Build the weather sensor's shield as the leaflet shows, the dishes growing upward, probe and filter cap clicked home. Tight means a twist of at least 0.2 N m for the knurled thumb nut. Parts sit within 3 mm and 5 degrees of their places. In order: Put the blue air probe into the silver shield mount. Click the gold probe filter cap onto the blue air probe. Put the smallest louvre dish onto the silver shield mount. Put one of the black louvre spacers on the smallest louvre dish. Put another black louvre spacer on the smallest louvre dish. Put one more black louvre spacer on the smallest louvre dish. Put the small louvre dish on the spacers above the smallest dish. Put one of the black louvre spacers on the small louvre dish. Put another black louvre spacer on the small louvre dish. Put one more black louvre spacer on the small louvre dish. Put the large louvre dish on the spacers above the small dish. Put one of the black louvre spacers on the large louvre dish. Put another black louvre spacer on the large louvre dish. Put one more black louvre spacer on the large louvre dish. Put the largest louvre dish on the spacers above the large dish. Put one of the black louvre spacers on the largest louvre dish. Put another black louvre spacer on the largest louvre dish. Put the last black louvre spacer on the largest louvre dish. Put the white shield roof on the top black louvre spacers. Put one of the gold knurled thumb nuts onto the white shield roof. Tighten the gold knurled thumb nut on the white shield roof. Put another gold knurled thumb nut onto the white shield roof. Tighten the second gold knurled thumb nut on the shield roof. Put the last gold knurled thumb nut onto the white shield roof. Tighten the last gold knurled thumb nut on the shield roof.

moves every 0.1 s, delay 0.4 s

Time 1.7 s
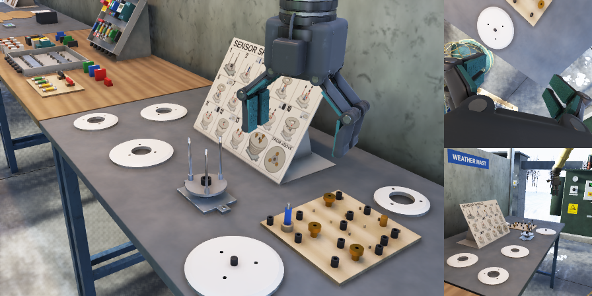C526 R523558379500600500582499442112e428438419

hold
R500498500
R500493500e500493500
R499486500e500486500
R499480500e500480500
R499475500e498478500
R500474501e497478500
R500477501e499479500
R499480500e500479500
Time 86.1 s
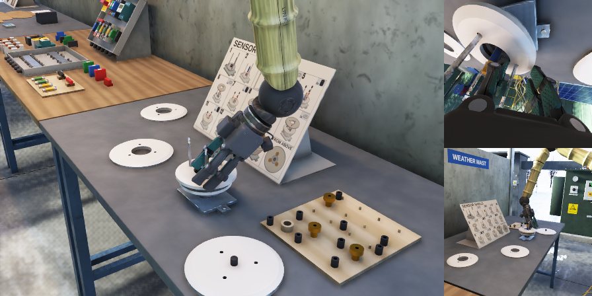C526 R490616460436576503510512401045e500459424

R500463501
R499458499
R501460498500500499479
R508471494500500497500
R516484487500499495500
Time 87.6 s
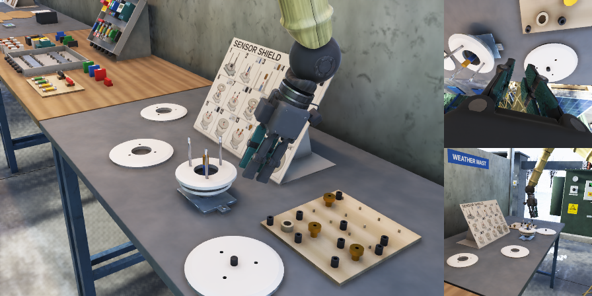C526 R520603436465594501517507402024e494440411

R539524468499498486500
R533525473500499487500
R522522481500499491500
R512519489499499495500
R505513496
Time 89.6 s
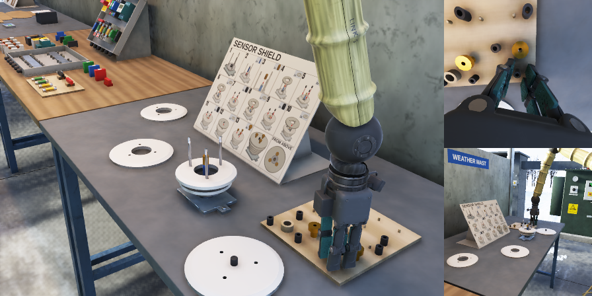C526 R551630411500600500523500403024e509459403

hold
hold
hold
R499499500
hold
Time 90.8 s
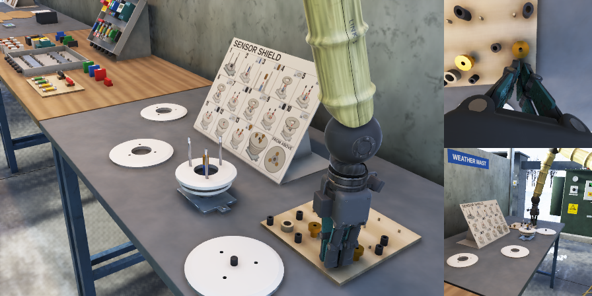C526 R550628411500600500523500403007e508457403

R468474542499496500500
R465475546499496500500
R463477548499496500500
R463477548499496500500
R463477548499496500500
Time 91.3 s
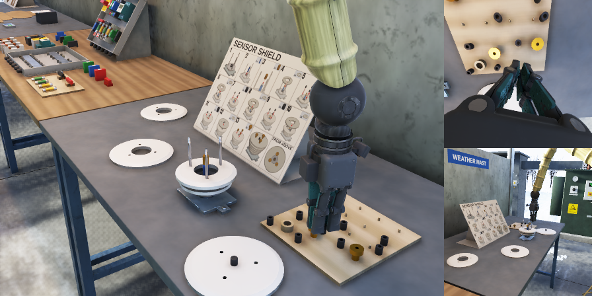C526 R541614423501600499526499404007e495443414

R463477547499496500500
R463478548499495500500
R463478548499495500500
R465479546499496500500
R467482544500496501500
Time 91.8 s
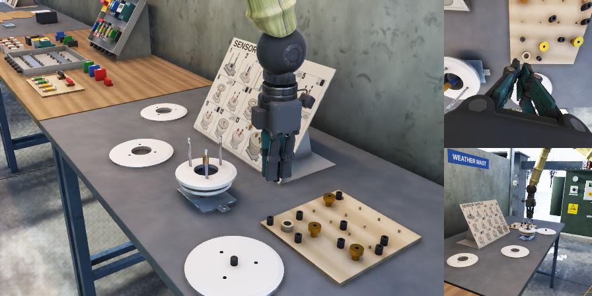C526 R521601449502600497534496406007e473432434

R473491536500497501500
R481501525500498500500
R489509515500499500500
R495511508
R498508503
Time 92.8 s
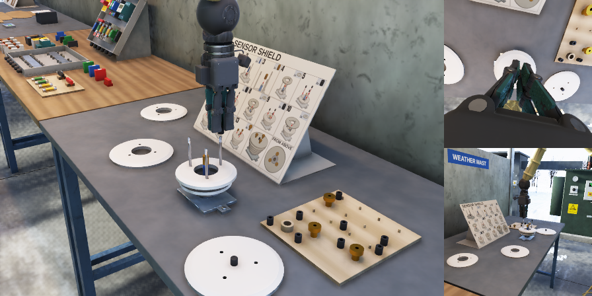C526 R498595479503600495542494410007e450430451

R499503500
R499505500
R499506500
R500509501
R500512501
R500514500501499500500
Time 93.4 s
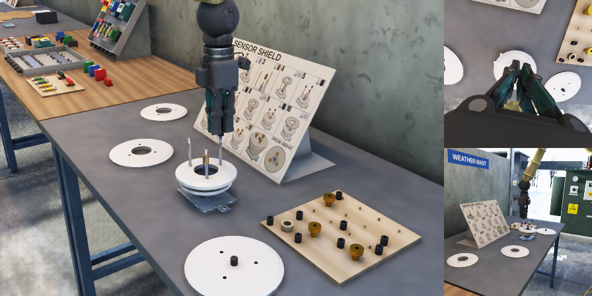C526 R498596479503600495542494410007e451431452

R500516500502499501500
R500518499503500501500
R500520499503500501500
R500520499502500501500
R500517500
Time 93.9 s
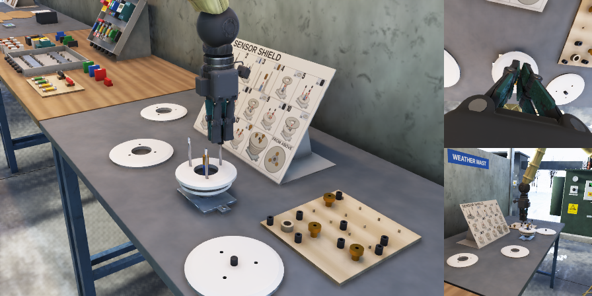C526 R498602479502600496543495410007e456436453

R500512500501500500500
R500507499
R500503500
R500502500500500500500
hold
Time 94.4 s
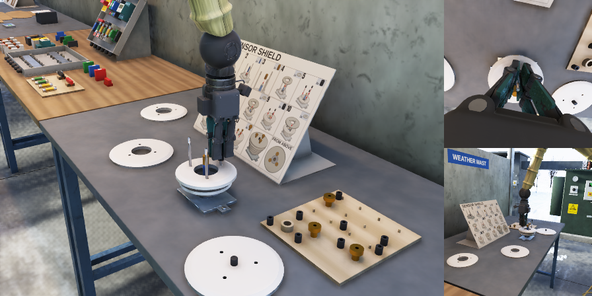C526 R498612479501600499543499410007e464442453

hold
hold
R499500500500500500510
hold
hold
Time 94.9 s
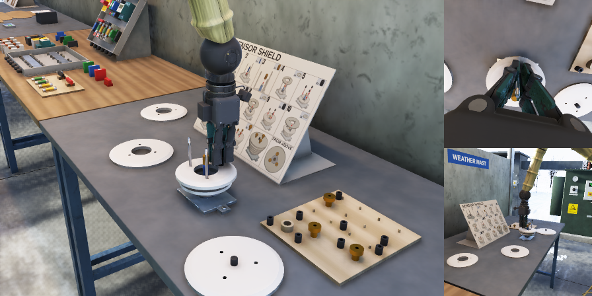C526 R498614479500600500543500410007e465443453

hold
R500497500
R500491500
R500480500
R499468500
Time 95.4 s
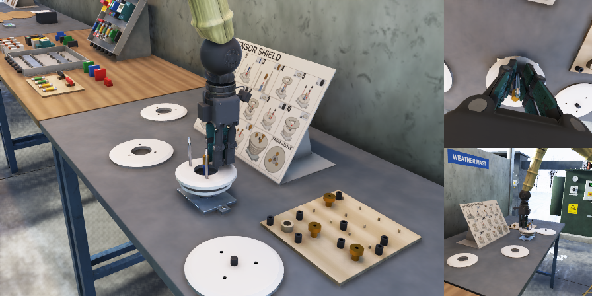C526 R498614479500600500543500410017e465443453

R500463498
R503465497e484476489
R512476493500501500507
R524490486500503500500
R535503478499504500500
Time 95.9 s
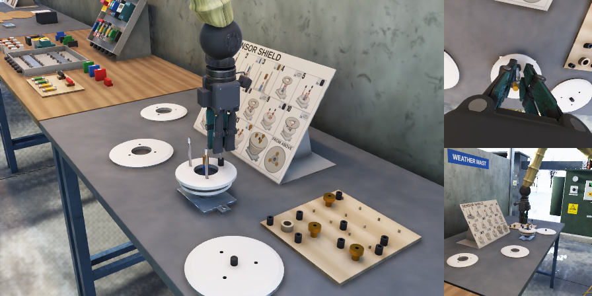C526 R498602478501600500543500410017e460434448

R543512473500504500500
R547517470500504500500
R548519469500505500500
R549520469500505500500
R549520468500505500500
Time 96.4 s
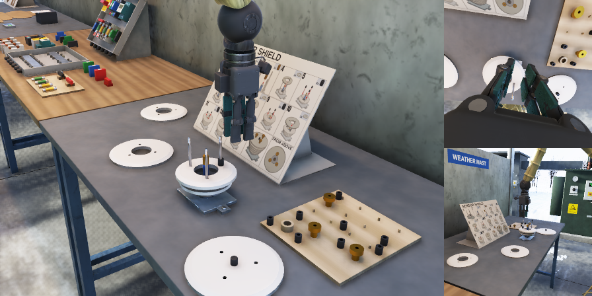C526 R512598470500600500538500408024e466432441

R549520469500505499500
R549520468500505499500
R546521471500504499500
R542523473500504499500
R533523479500503499500
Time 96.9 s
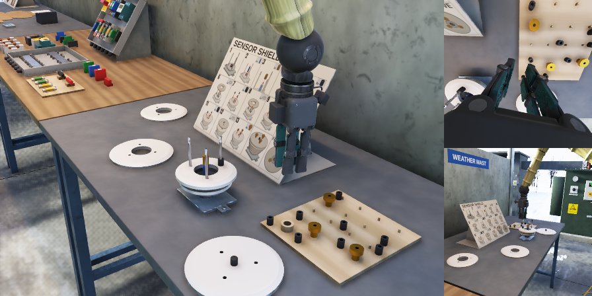C526 R540609453500600500530500404024e487445430

R521521487500502499500
R510516494
R503509498
R499503500
hold
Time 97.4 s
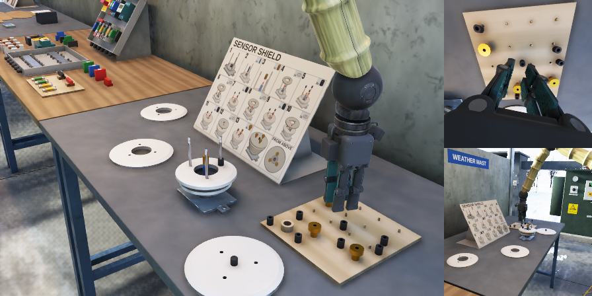C526 R560621440500600500523500403024e501459422

hold
hold
R499504500
R499509500
R499512500
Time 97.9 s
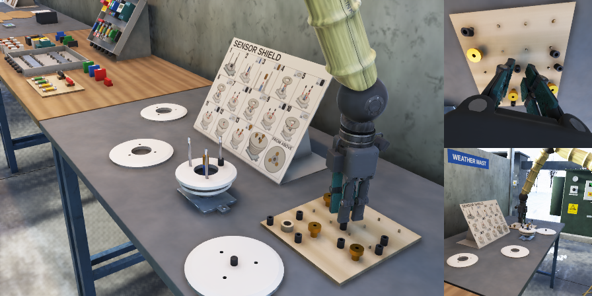C526 R561624440500600500523500403024e502462422

R500512501
R500508501
R499504500
hold
R499500500
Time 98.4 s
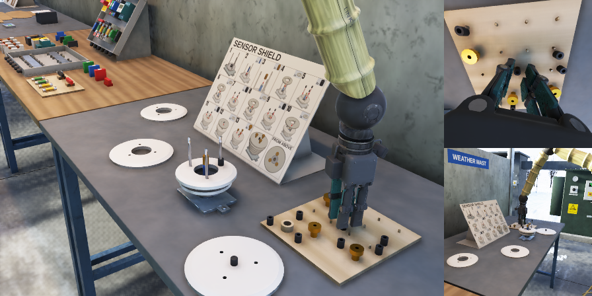C526 R561629440500600500523500403024e504466423

R499500500500500500476
hold
hold
hold
hold
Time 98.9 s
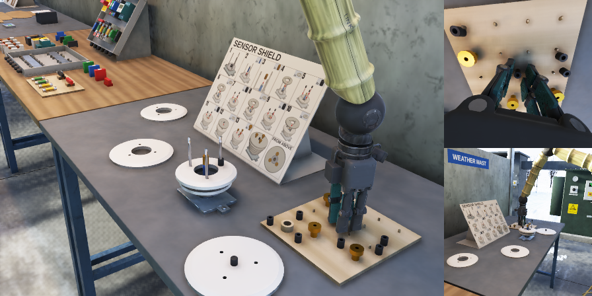C526 R561630440500600500523500403023e504467423

hold
R499494500
R499488500
R495479502
R489473504
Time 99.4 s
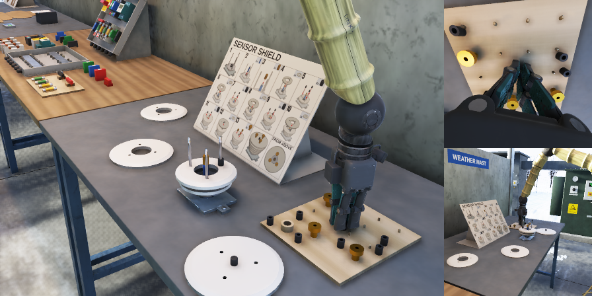C526 R561630440500600500523500403007e504467423

R477470508499500500500
R466471512
R456472516498500500500
R450474517
R448475518
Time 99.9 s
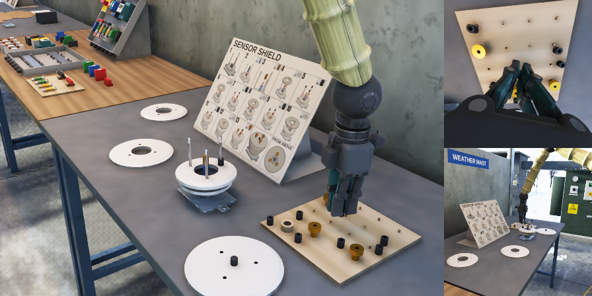C526 R556619441501600500523500403007e499456423

R448476518499500500500
R449476518498500500500
R448476518
R448476519
R448477518499500501500
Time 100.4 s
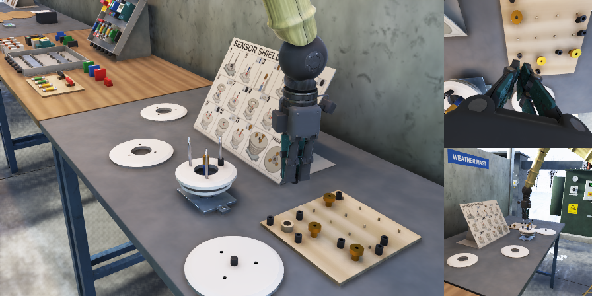C526 R530605450502600498523498403007e480439433

R451479516
R455484516499500500500
R465493513499500500500
R475502509
R487509505
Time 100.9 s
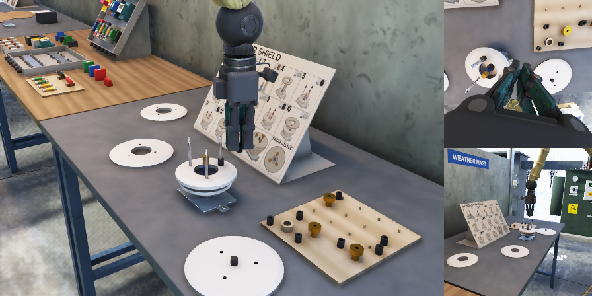C526 R502593459502600496523495403007e457425441

R495511502500500501500
R499508501
R499505501
hold
hold
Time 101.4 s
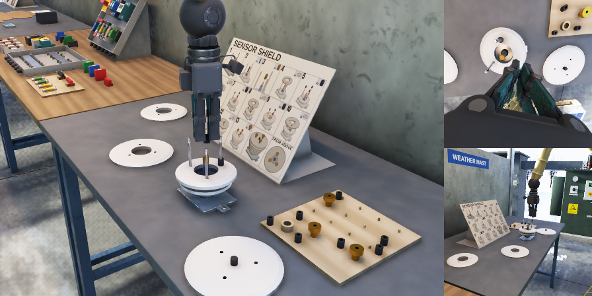C526 R490594463502600495523494403007e449424446

hold
hold
R500501500
R500502500
R500504500
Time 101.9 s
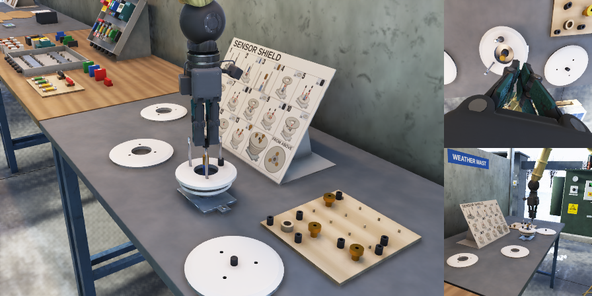C526 R490595463501600495523494403007e450425447

R500506501
R499510501
R499513500
R499515500501500500500
R500515500
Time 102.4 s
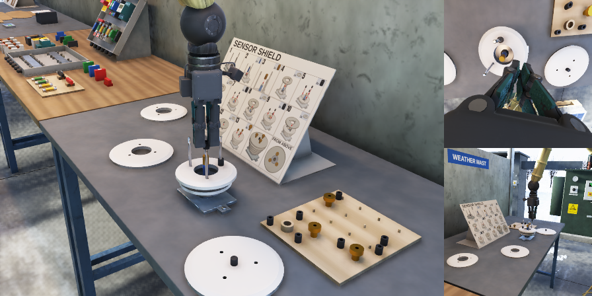C526 R490597463501600495523494403007e451427447

R500517500502500500500
R500520499503500501500
R500520499503500501500
R500518499502500500500
R499512500
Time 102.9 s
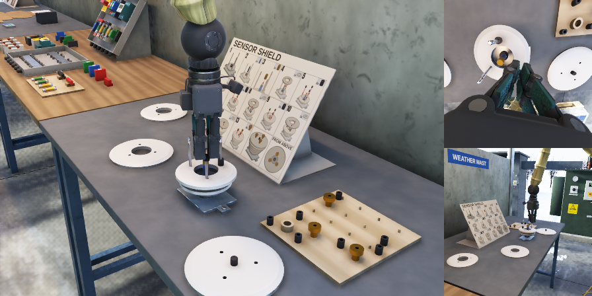C526 R490605463501600496523496403007e458433449

R499507500
R499503500
R500502500
hold
hold
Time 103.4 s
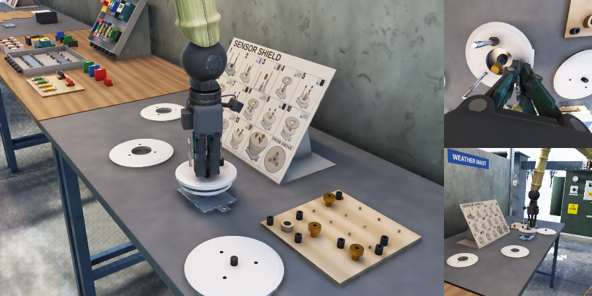C526 R490614463501600499523499403007e466439448

hold
R500499500500500500510
hold
hold
hold
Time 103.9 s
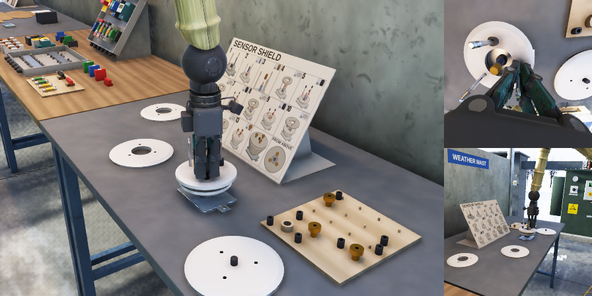C526 R490614463501600499523499403007e466439448

R499499500
R499494500
R499487500
R500474500
R500465499500500500507
R502463500
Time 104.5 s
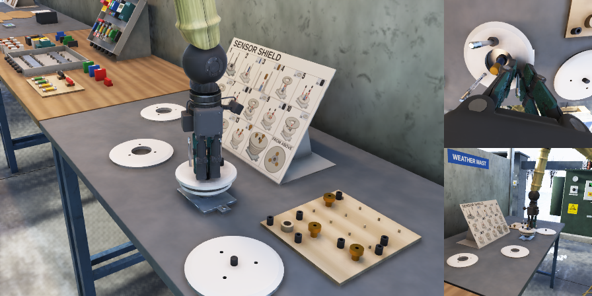C526 R490614463501600499523499403017e466438448

R507469500500498500500
R521483502500496500500
R535497503500493501500
R547509503500491501500
R554515503500489500500e532524497
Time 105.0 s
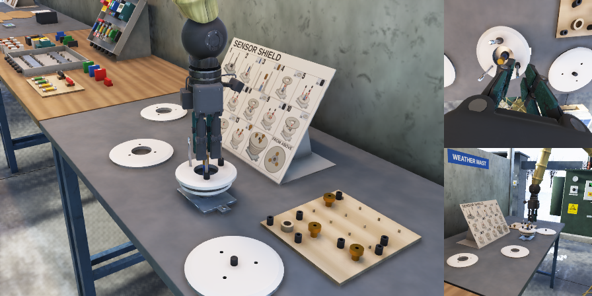C526 R491598463501600500523500403024e457426441

R557518503500488500500e534529498
R558519504500488499500e536531495
R558520504500488499500
R559521504500488499500
R559521504500488499500
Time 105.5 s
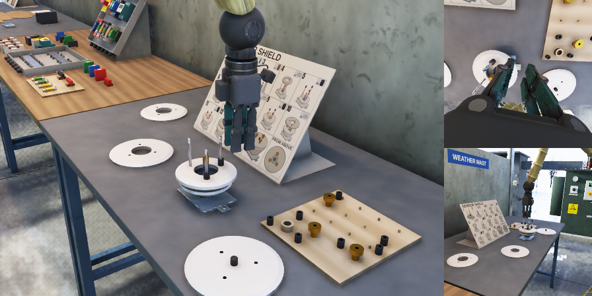C526 R514600465500600500539500408024e472435438

R558521504501489499500
R553522504501490499500
R546523503501491499500
R532523503501493499500
R518520502500496499500
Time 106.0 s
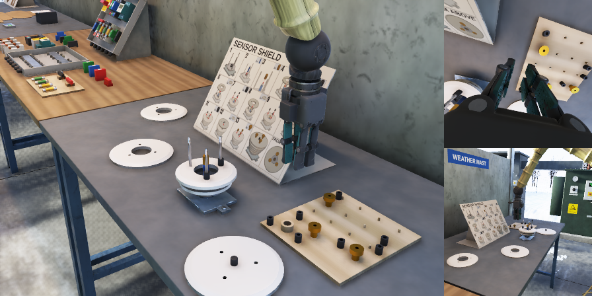C526 R546611467500600499558499419024e491454434

R507513501500498499500
R501507501
hold
hold
hold
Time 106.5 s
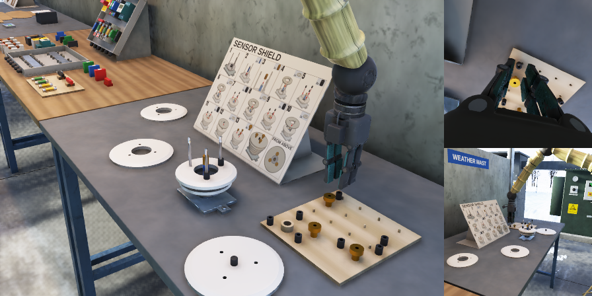C526 R565623468500600499568499427024e500470432

R499504501
R499508501
R499512500
R499512500
R500508500
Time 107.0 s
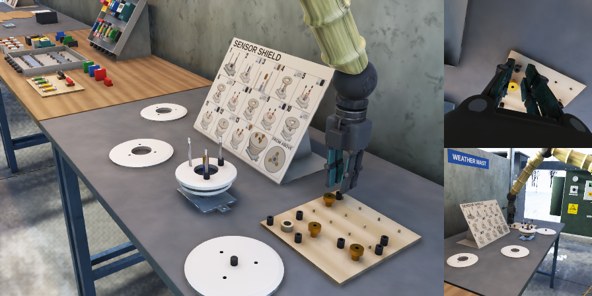C526 R565624468500600499568499427024e501471432

R500504500
R499501500
hold
R499499501500500500476
hold
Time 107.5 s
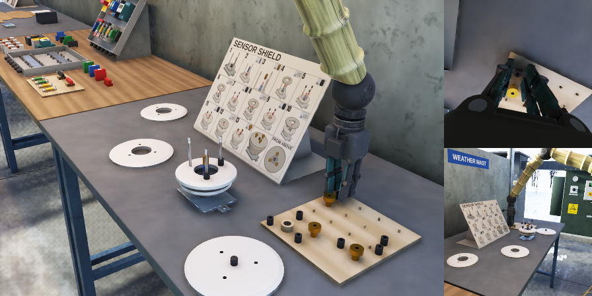C526 R565630468500600499568499427024e502476433

hold
hold
hold
hold
R499494500
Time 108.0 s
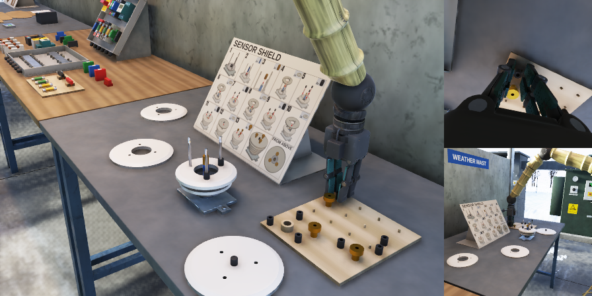C526 R565630469500600499568499427008e502476433

R498486500
R493478501500499500500
R485472501500497500500
R471470503500495499500
R457471505499493499500
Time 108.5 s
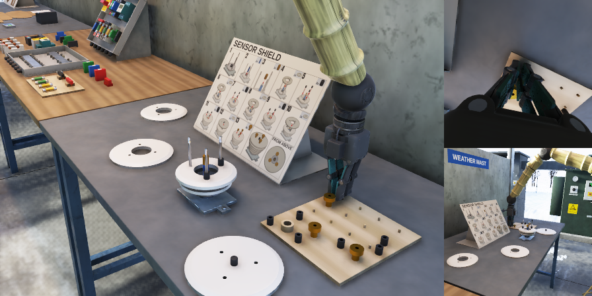C526 R565628469500600499568499427007e501473432

R447473507499491499500
R442475507499489500500
R440477507498489500500
R440477506498489500500
R440477507499489500500
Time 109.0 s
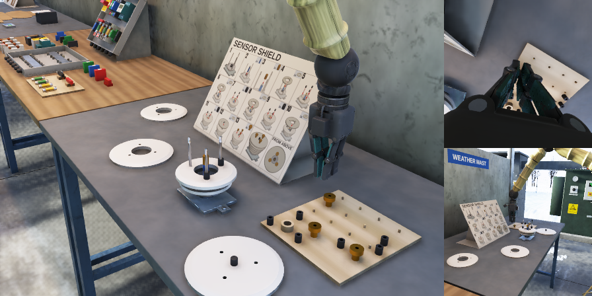C526 R550614470502600500574498433007e491454433

R439477508499490500500
R439477507499490500500
R440478507499489500500
R442479507499489500500
R445482506499490500500
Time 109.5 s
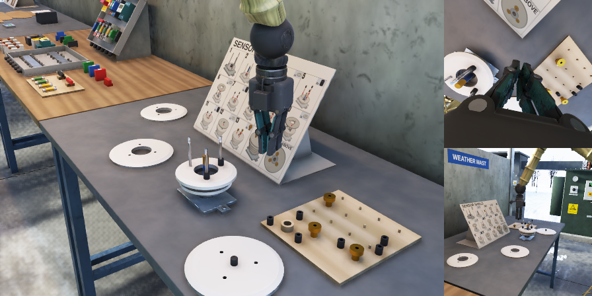C526 R518602473504600499586496450007e472435439

R455491505499492500500
R467501504500495500500
R482509503500497501500
R492512502
R497509501
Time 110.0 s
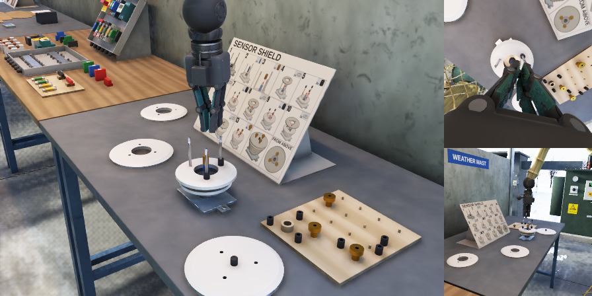C526 R488591476506600498594494467007e451422443

R499505500
hold
hold
R500500500
hold
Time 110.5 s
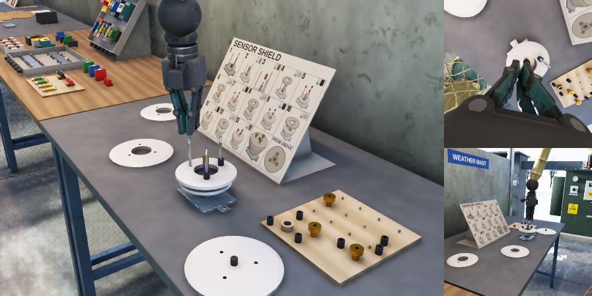C526 R480595477505600498595495471007e450425446

hold
R499501500
R499503500
R499505500
R499506500
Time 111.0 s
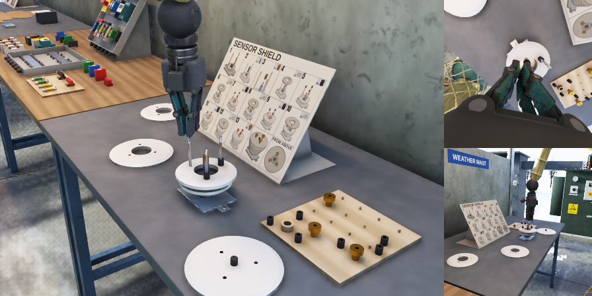C526 R480595477505600498595495471007e450425446

R499509500
R499512500
R499514500
R500516500500499502500
R500518500501499503500
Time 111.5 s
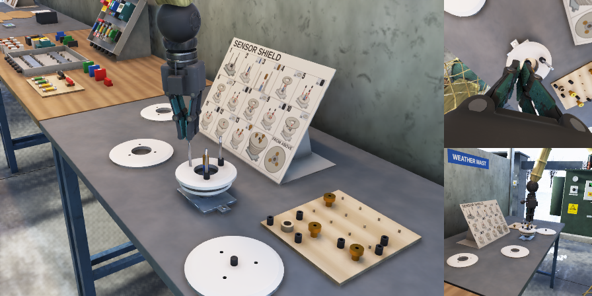C526 R480598477505600498595494471007e451427448

R501521500501500503500
R501520500501500502500
R500517500501500502500
R499512500
R500507499
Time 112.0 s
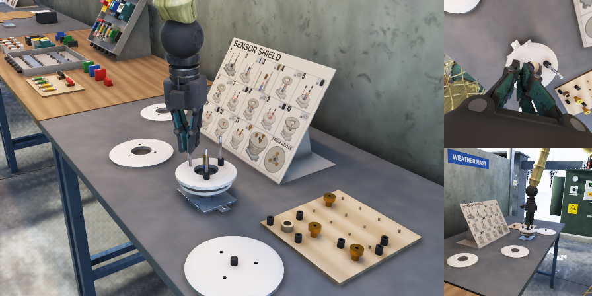C526 R481608477502600499596498471007e458435450

R500504500
hold
hold
hold
hold
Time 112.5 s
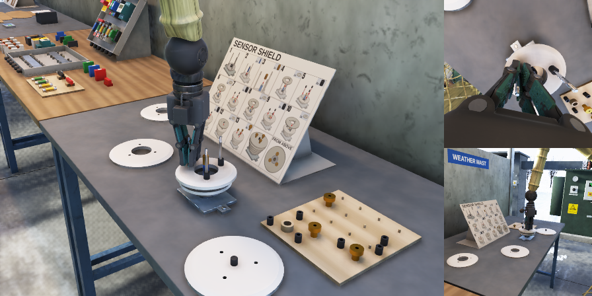C526 R481614477500600500596500471007e463440451

hold
R499500500500500500510
hold
R500500500
hold
R500497500
R499492500
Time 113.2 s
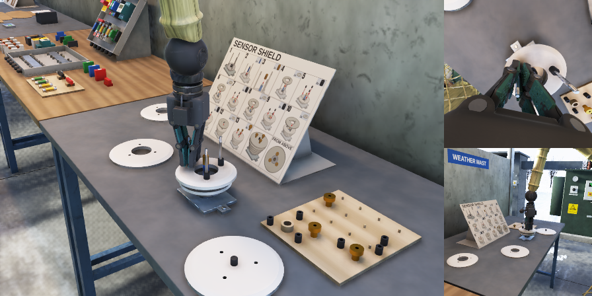C526 R480614477500600500596500471012e463440451

R499481500
R500469500
R500463501
R498465504500499500500
R495473513501495501540
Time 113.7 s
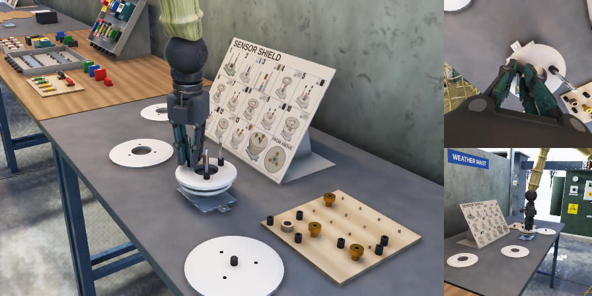C526 R480612477500600500596500471017e461437449

R492484526503490501540
R489495538505486501540
R485504548507482502524
R483508555508479503500
R483510557509478503500
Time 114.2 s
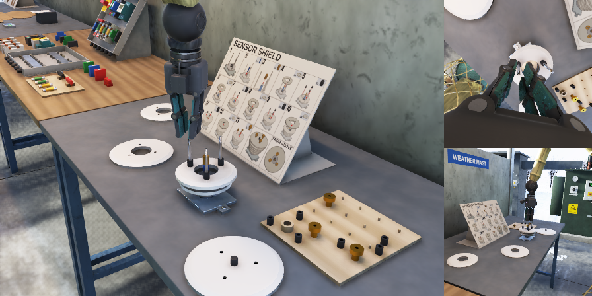C526 R479595481500600501597501476027e457425442

R483511558509478503500
R482512558509478502500
R481512558509478502500
R481511558509478503500
R482511557509478503500
